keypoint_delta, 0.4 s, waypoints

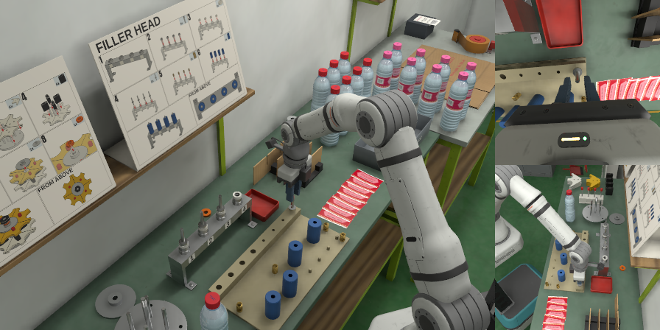R 124 983 1080, 0 100 0, 60 0 80, 25. Base. Camera 1084, -1 63 78, 100 1 0

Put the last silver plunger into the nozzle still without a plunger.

R500520500500499500500499500 B501500500
